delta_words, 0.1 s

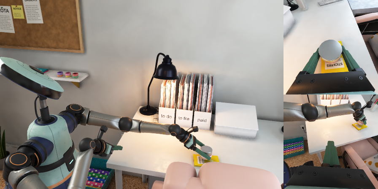R -110 725 1013, 51 53 68, 80 -1 -60, 0. L 361 839 1122, 81 58 -13, -16 1 -99, 65. Camera 892, 0 40 92, 100 0 0

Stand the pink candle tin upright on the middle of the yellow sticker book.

R right 0 L right 6 down 12 near 5 close 8
